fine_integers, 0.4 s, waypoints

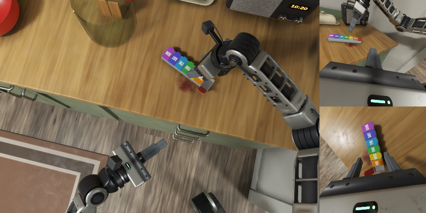R 566 -306 997, 29 26 -92, 29 -94 -17, 63. L 426 -95 1040, 4 -98 -19, -100 -5 5, 0. Camera 400 -83 1808, 15 -8 -99, -52 -85 -1
56645,-30625,99749,-28532,-3778,-4852,6334,42603,-9455,103990,14088,-12837,11063,0

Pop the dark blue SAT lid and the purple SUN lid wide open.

58834,-29431,93987,-27664,-4450,-4459,6334,42604,-9437,104008,14089,-12835,11056,29
